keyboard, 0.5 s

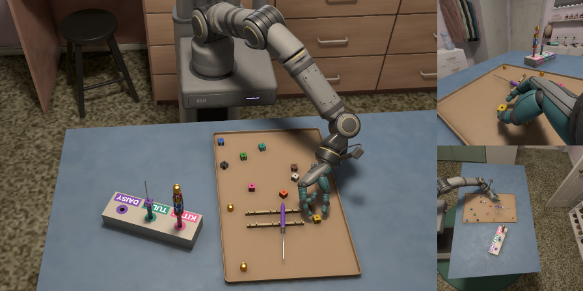R 236 980 747, 16 70 -69, -98 0 -22, 13, tips 12 21 105, 13 58 106, 5 37 63. Base. Camera 1852, 0 71 70, 100 0 0

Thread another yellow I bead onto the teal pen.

> d1 f11 s3 x1
